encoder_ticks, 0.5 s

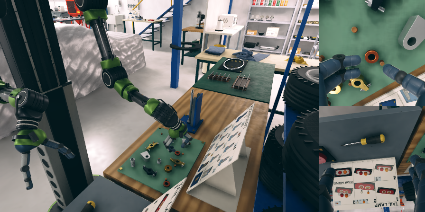R joints 0 -41 137 -44 -68 -70, 335 -290 1079, 57 0 -82, 0 100 0, 126, tips 0 -75 146, 12 74 147, -12 74 147. L joints -14 14 70 -41 -67 -107, 585 173 922, 3 3 -100, 66 75 5, 34, tips 0 26 130, 12 -25 131, -12 -25 131. Torso joints 829. Base. Camera 875 -511 1581, -44 75 -49, 86 51 1
2045,1579,3610,1551,1271,1248,126,0,-75,146,12,74,147,-12,74,147,1894,2205,2845,1585,1290,833,34,0,26,130,12,-25,131,-12,-25,131,829,0,0,2048

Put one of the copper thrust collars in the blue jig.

2045,1579,3609,1551,1271,1248,126,0,-75,146,12,74,147,-12,74,147,1898,2218,2782,1571,1331,866,34,0,26,130,12,-25,131,-12,-25,130,829,0,0,2048
